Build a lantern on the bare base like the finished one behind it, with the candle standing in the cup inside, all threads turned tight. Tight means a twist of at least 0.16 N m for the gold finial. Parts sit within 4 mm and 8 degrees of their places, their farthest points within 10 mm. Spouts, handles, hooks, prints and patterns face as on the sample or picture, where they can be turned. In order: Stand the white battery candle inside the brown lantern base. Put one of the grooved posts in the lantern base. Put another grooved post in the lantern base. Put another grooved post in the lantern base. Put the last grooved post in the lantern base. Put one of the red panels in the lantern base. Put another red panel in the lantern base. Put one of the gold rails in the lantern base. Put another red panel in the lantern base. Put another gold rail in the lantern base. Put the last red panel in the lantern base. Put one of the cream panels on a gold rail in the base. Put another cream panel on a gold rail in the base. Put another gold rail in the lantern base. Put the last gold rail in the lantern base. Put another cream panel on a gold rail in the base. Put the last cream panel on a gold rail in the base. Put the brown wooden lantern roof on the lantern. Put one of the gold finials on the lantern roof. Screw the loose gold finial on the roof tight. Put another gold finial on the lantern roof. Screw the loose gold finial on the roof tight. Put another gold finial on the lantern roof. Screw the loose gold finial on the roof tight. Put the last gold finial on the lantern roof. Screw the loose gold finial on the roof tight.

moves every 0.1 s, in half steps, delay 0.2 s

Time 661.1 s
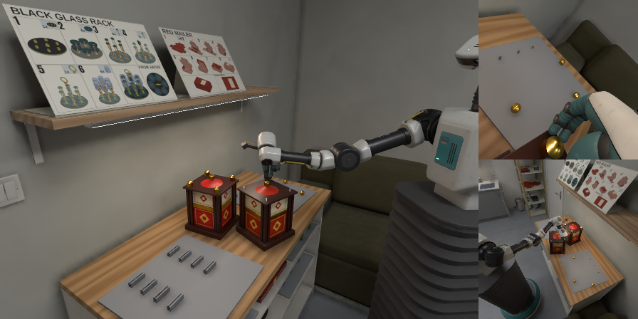C519 R534620537500600500533500594026t515526624i524568625m506567625r490543556l478542551e605582501

R501498498
hold
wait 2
R503496497500490500500
R501496498500476500500
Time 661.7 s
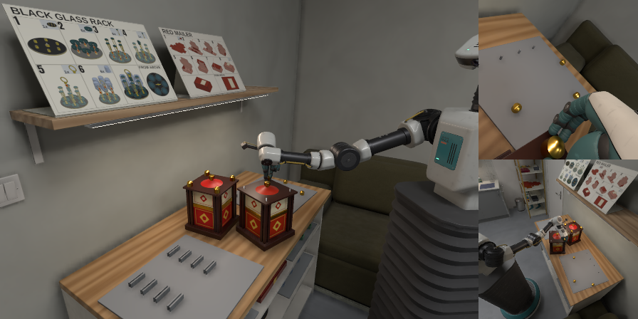C519 R534621537500600500533500594026t515526624i524568625m506567625r490543556l478542551e605582501

R501496498500452500500t500499500m500501500r500499502l500499502
R503496497500432500500m500502500r500499504l500499503
R505498497500414500500r500497505l501497504
R504496499500404500500r500499506l501499505
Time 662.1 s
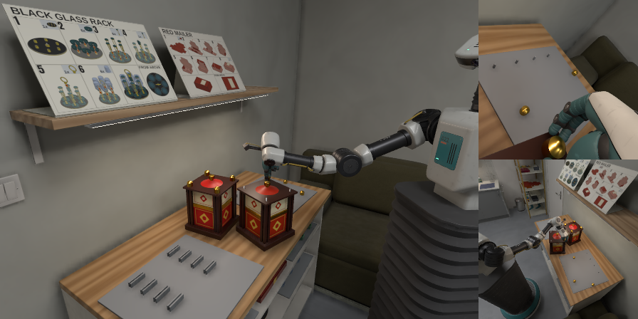C519 R534621537500600499504501600027t515526624i524568625m506568625r490542558l478541552e610593501

R502496499501400502500
R502496499501398502500r500501503l500500503
R504496499500398500500i500501500r500500502
R504496499500398500500r500500502l500500502
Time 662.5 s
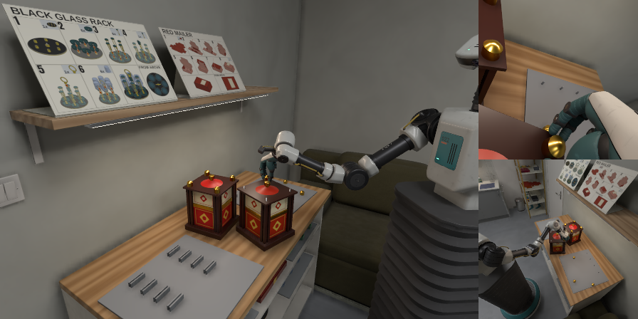C519 R534621537500600499441501581028t515525624i524568625m506569625r490541564l479540557e620607506

R501496498500398500500
R501496498500398500500t500505500i500496500m500496500
R501494498500406500500i500491500
R503496497498416501500t500505500i500496500m500496500
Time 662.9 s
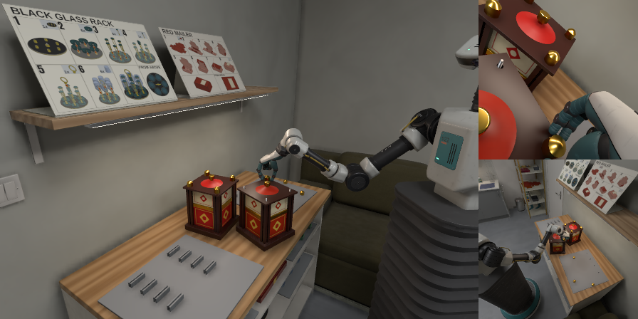C519 R534621537501600500403500524027t515526624i524568625m506568625r490541566l478540559e626610519

R503496497498438501500t499500500i500495500m500496501
R502496499498460501500t500505498i499498499m500498499
Rt501517495i499492498m500493497r500500498l501500498
R504496499500500500500t502528489i498488495m500489494r500500497
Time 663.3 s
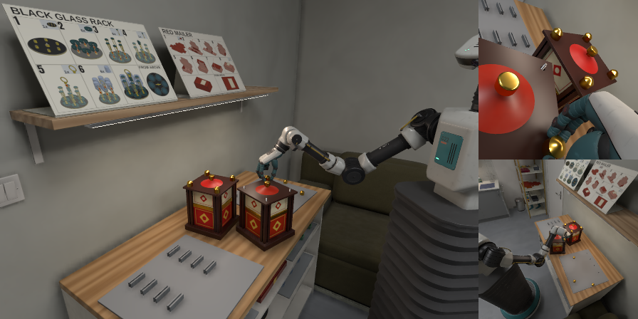C519 R534621537500600500402500479019t516529624i524563625m506564626r490541566l478540559e627607529

R504494499500524500500i498488496l501500497
R501494498500546500500t501522492i498489496m500491496r500500497
R501494498500570500500t501519494i498491497m499492497r500500497l500500498
R501494498500586500500l500500498
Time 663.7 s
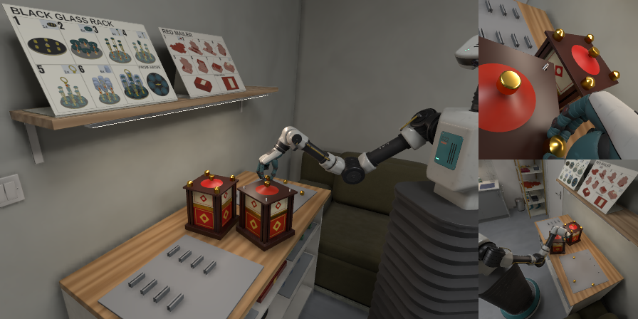C519 R534621537500600500400500492016t516532624i524562625m507564624r490541563l479540556e627609527

R502494499502594499500t501521492i498490496m499491496r500500497l500500498
R502494499502592499500i499490497l500501498
R502494499502582499500r500501497l500501498
R502494501502564501500l500501498
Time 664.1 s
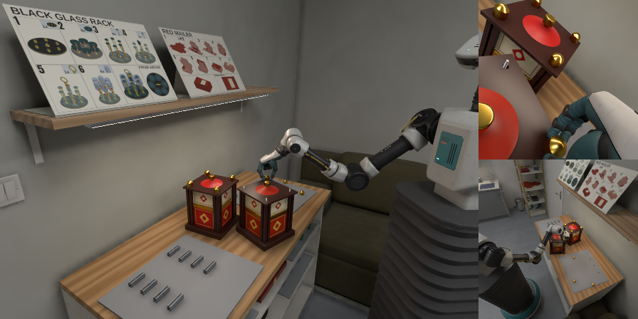C519 R534621536500600499413501550016t515532624i524562625m506564625r491540559l479540554e624610514

R502494501502538501500
Rm500490496r499501498l500501499
Rt503524491i498489496m500489495l500501499
R504494501t503527489i497488495m500487494r499501499
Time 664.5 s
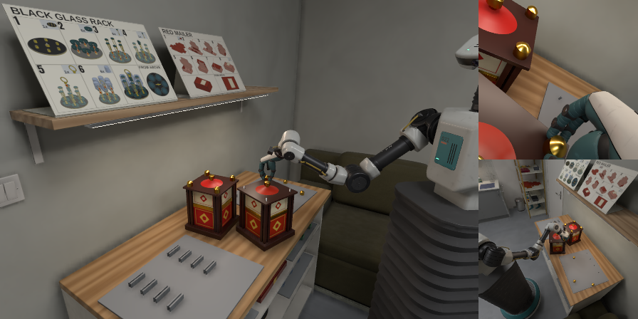C519 R534621536499600500432500574016t515531624i524561625m506564624r490541557l478541552e622608508

Rt504528488i497487495r500501499
R504494501500512500500
R504494501499532498500
R504494501499554498500
R504494501502574499500
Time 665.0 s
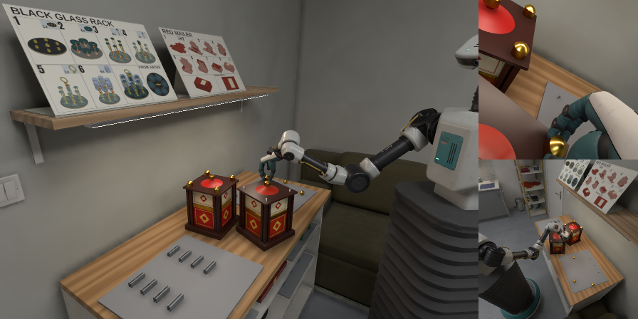C519 R534621536499600500437500577016t515532624i524561625m506564624r490543556l478542551e621607506

R504494501502580499500
R504494501502572499500
R506494500500550500500
R506494500500524500500
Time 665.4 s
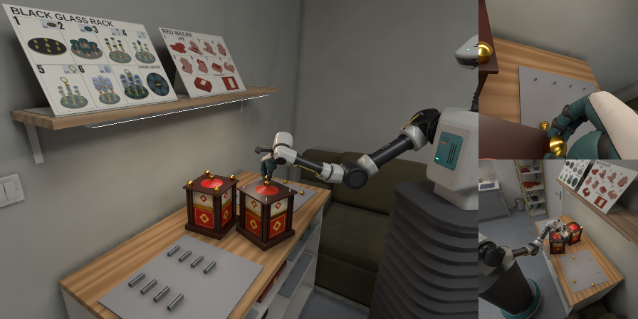C519 R533621536500600500479500598016t515532624i524561625m506564624r490543556l478542551e614598502

hold
hold
R506494500499522498500
R506494500499544498500
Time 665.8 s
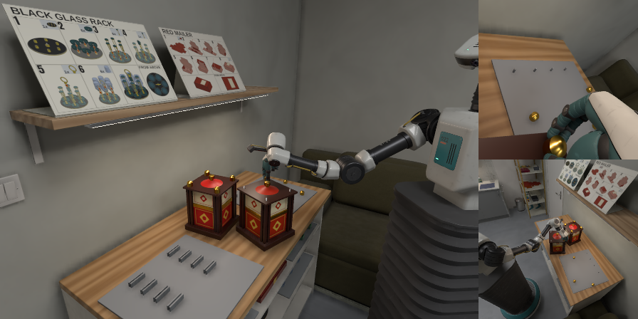C519 R533621536500600500495500600016t515532624i524561625m506564624r490543556l478542551e612596501

R506494500500554500500
R506494500500552500500
R506494500500536500500
hold
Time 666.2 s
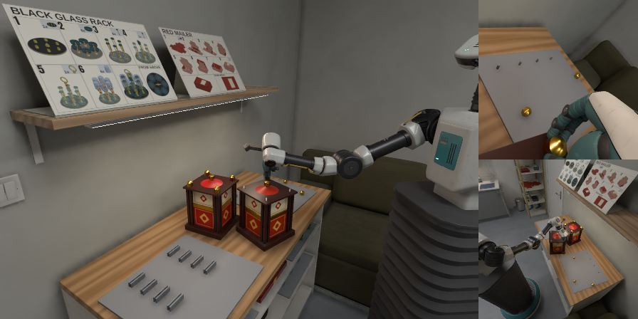C519 R533621537500600500522500597016t515532624i524561625m507564624r490543556l478542551e606585501

hold
hold
R508494498498498499500t503515495i499494498m499493497
R508494498498492499500t500501500i500499500m500499500
R508494498499482498500t500498500i500502500m500502500
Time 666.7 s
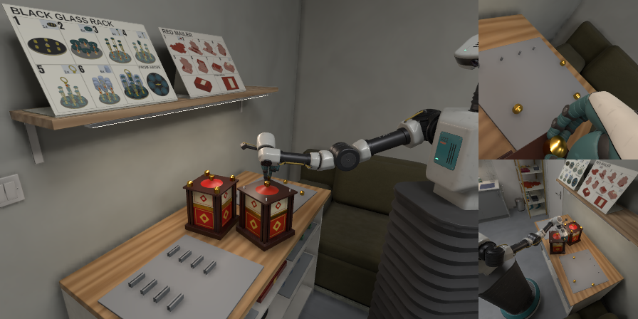C519 R533621537500600501533499594016t514532624i524561625m507564624r490543556l478542551e605582501

R508494498500470500500t500497500i500504500m500504500
R505496497498446501500t499497499i500504500m500505500
R504498499498424501500m500501500
R502500499500404500500
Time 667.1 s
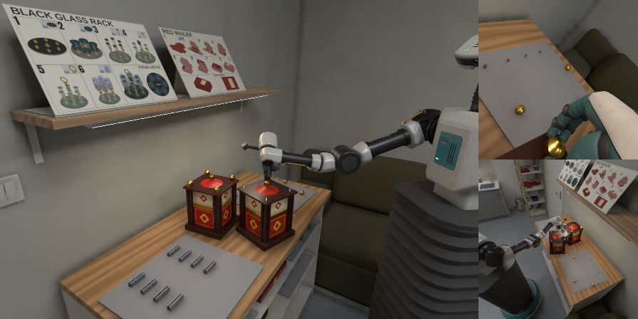C519 R534620537500600500519500598023t514527624i524564625m506567625r490543556l478542551e609590501

R502500499500388500500t500499500i500502500m500499500r500500503l501498502
R501498498500382500500t501499501r500499503l500499503
R504496499500378500500i500502500m500501501r500498507l501498506
R503494497500380500500r500499503l500499505
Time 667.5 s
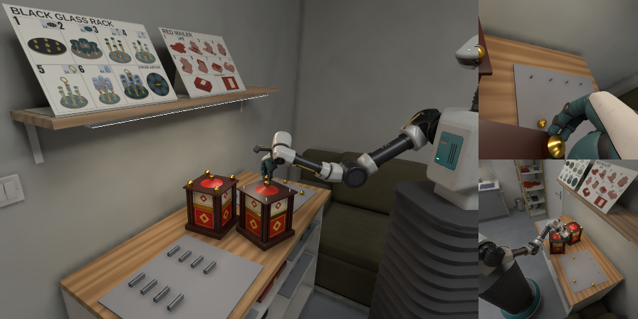C519 R534621537500600499453501588026t514526623i524567625m506568625r490542557l479541552e620606506

R503496497501378502500r500500502l500499502
R501496498501380502500r500500502l500500502
R501496498500378500500
R501496498498380499500r500500502
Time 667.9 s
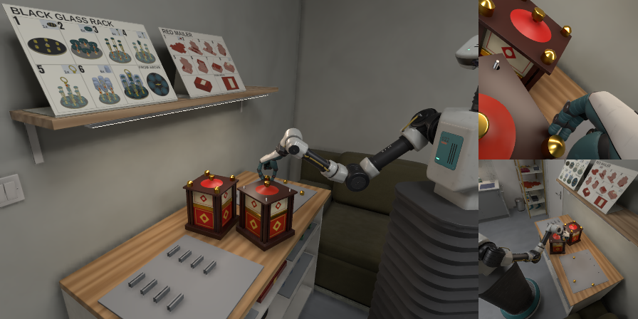C519 R534621537500600500403500525028t515525624i524568625m506569625r490541562l478539557e627610522

R503496497498380499500t500505500i499496500m500495500r500499503l501500502
R504496499498388501500
R504494499498400501500t500505500i500496500m500495500
R502494499498426501500t500499500i500496500m500495500
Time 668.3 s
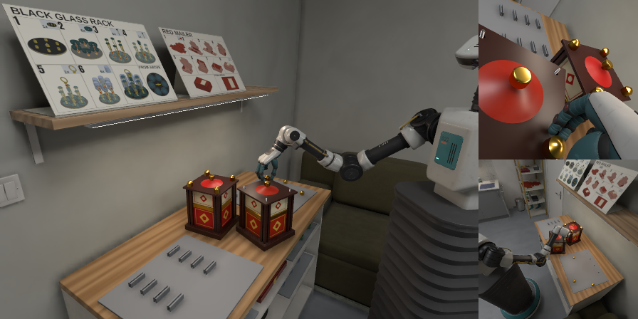C519 R534621537500600501415501447024t515527624i524566625m506566626r490540565l479539559e623601534

R503494495498450499500t500501500i500501500m500499500
R505496497498476499500t501512497i499496499m500495498r500500499l500500499
R506496498500496500500t502524492i499491497m499491495r500500497l500500497
R504496499500522500500t504532487i498486495m499487493
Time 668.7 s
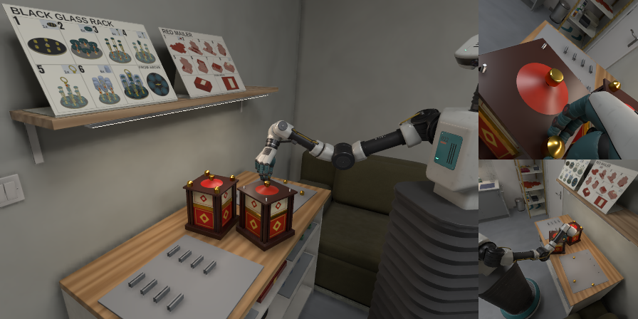C519 R534621537500600500448500414021t515528625i524564625m506563626r490540566l479539560e616591534

R503494497500544500500m499486493r500500497l501500497
R503494497500568500500t503523492i498489497m500488496r500500497l501501497
R501494498502584501500t505523492m500488495r500500497
R501494498502592501500t507526490i498487496m500486494r500500497l500500498
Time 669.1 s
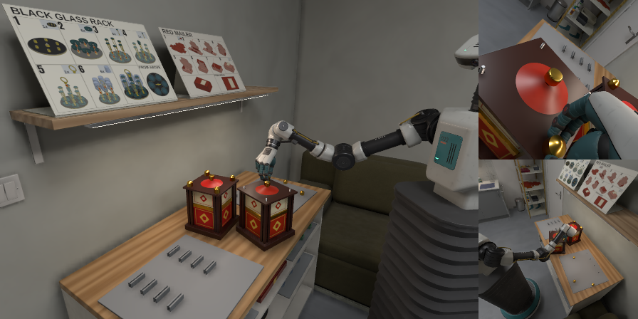C519 R534621537500600500434500425016t513531624i524563625m505562625r490540562l479539556e621598535

R501496498500594500500t508528489m499485493r500500497l500500498
R501494498500584500500t509526490i498488496m499486494l500500498
R501494498500566500500t510525491i498489496r500501498l500501498
R501494498502540499500
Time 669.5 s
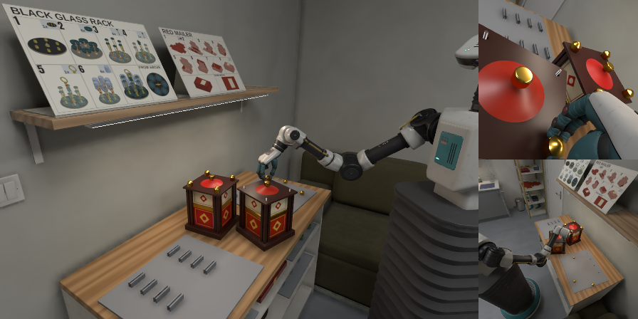C519 R534621537500600500403500477016t510531624i524562625m506563625r491540559l479540553e627608529

R502494499502518499500t512523492i497491497m500487495l500501499
Ri497492497r499501499l500501499
R502494499500502500500t513522492m500488494
Rt513521493m499488495r499501499
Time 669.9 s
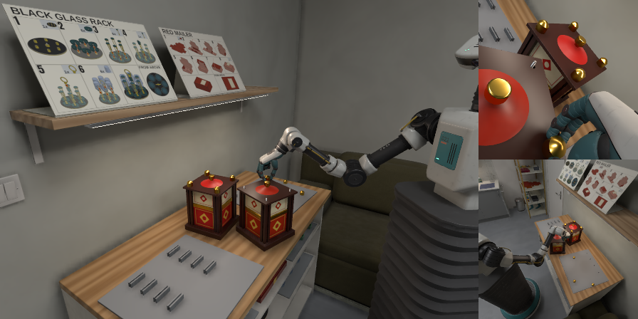C519 R534621537500600500400500501016t510531624i524561625m506563626r491541557l478541552e627610525

Rt513521493r500502499
R503494497t513522492
Rt511518495i499493498m500491496
R503494497500498500500t504507498i499497499m500496498r500499500
